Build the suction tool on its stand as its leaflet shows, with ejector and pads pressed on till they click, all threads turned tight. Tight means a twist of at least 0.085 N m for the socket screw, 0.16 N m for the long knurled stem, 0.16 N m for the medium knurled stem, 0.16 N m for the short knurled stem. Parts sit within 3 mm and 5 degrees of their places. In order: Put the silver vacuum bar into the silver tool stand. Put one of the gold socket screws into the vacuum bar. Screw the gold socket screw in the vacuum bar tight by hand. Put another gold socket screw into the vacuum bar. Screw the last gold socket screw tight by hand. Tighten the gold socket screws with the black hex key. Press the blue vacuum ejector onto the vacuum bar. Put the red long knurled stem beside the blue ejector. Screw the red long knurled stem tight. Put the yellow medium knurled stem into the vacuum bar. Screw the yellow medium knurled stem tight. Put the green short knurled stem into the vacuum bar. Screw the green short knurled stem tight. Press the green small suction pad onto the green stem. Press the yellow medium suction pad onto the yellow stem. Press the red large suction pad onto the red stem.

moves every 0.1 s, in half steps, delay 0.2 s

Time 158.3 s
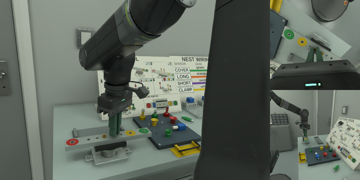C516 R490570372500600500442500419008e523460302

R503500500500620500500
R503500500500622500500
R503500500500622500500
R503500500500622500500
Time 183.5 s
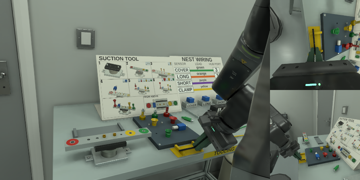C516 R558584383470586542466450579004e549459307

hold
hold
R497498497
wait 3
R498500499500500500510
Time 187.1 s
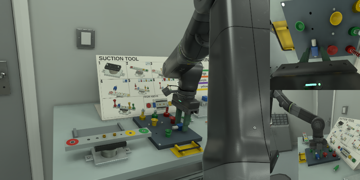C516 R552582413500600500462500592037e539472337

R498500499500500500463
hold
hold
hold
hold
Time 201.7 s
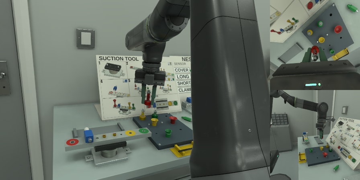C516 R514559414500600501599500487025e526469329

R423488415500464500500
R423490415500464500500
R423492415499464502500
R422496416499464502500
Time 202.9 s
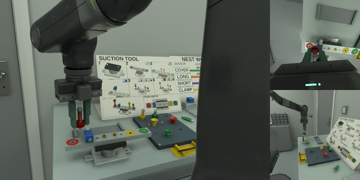C516 R464560362501600501578499562025e518460299

hold
hold
hold
hold
hold
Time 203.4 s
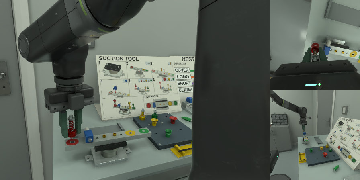C516 R461564359500600500574500567025e516461299

R504500501
hold
hold
R501498498500498500500
hold
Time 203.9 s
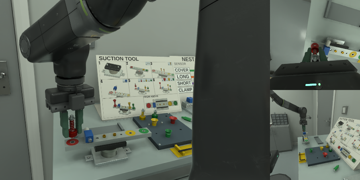C516 R462564360500600500575500567025e516461299

R501500498
R503508500
R503516500
R500518500
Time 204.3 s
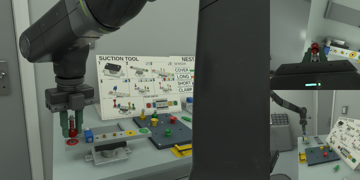C516 R462564359500600500574500567025e516461299

R500516500
R501510498
hold
hold
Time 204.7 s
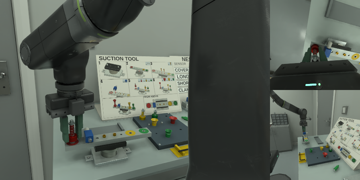C516 R462568359501600500574500567025e514461300

hold
R502500501
R502502501502504501500
R500502500502520501500
R500502500502540501500
R500502500500564500500
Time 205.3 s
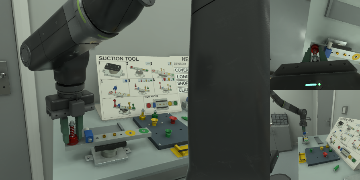C516 R462568359500600500575500566025e514461300

R500502500500584500500
R500502500502604501500
R502502501502616501500
R502502501500622500500
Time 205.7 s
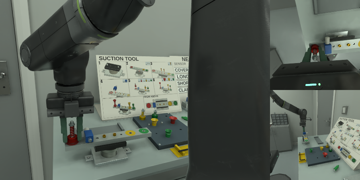C516 R462568359500600500596500529025e514462300

R502502501500622500500
R502502501502622501500
R502502501500624500500
R502502501500624500500
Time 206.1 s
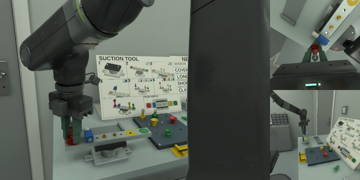C516 R462568359500600500584500446025e514462300

R502502501500622500500
R503502500500622500500
R503502500500624500500
R503502500500624500500
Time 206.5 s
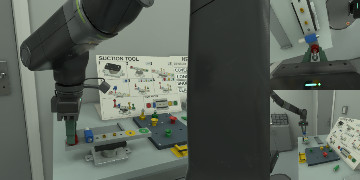C516 R461569360500600500510500401025e514462300

R503502500500622500500
R503502500500622500500
R503502500500624500500
R503502500500624500500
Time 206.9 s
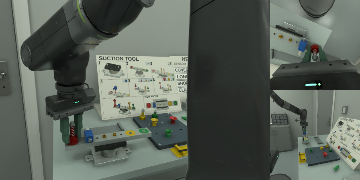C516 R461569360500600500428500430025e514462300

R503502500500622500500
R503502497500622500500
R501502498500624500500
R501502498500624500500
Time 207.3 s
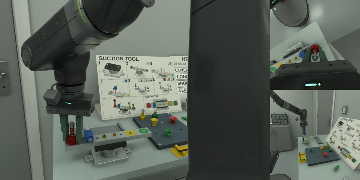C516 R462569360500600500401500512025e514462300

R501502498500622500500
R501502498500622500500
R501502498500622500500
R501502498500624500500
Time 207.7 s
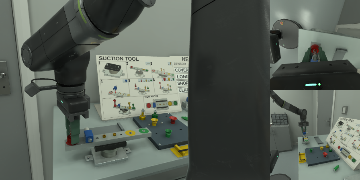C516 R462569360500600500448500585025e514462300

R501502498500616500500
R500502500500574500500
hold
R500502500
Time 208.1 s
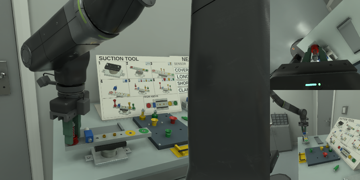C516 R462569359500600500532500595025e514462300

hold
R500502500500498500510
R500502500500482500508
R500502500500462500500
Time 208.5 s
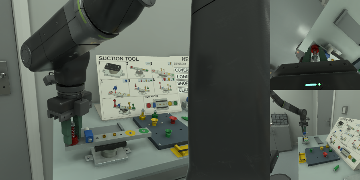C516 R462569359500600500543500590025e514462300

R500502500500436500500
R500502500500414500500
R502500501500396500500
R503498500500386500500
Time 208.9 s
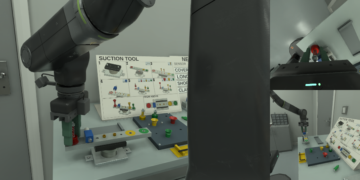C516 R462569360500600500509500600033e514462300

R503498500500380500500
R501498498500378500500
R500498500500378500500
R500498500500380500500
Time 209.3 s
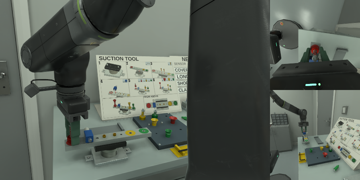C516 R462569360500600500431500573033e514462300

R500500500500380500500
R501500498500378500500
R501498498498378499500
R501498498500380500500
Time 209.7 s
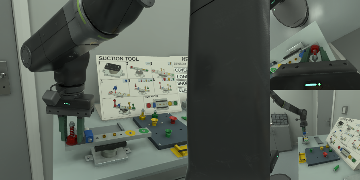C516 R462569360500600500400500492033e514462300

R501500498500380500500
R503500500500378500500
R501498498500378500500
R501498498500378500500
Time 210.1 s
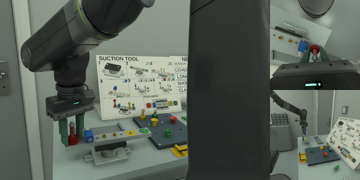C516 R462569360500600500444500417033e514462300

R501498498500378500500
R501498498500380500500
R501498498500380500500
R501498498500378500500
